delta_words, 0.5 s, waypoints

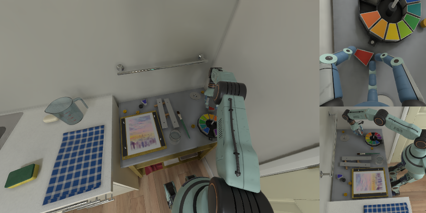R 378 663 536, 0 88 -47, -97 11 22, 37, tips 0 -52 147, 12 7 146, -12 6 147. Base. Camera 700, 0 78 63, 100 0 0

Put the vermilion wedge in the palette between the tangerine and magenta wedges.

R tipaway 0 open 5t500492500i499500500m500500500
